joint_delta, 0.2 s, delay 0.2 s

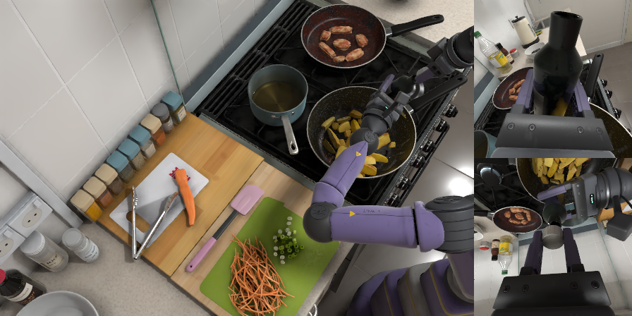R joints 121 5 -86 77 -75 79 -142, 376 103 308, 27 32 -91, -63 78 9, 26. L joints 37 71 -47 121 -36 -3 -101, 416 132 214, 75 -66 -1, -59 -67 -45, 42. Torso joints 436. Camera -220 538 1173, 47 0 -88, -14 -99 -8

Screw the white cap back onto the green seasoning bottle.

R500500500500500500500474 L545508454518520476510490
